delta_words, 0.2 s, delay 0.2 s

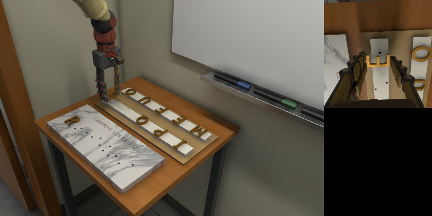R -186 566 934, 0 100 0, 70 0 71, 49. Camera 633, 1 56 83, 100 -2 0

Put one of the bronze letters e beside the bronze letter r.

R left 23 up 24 near 42 cw 32 close 14
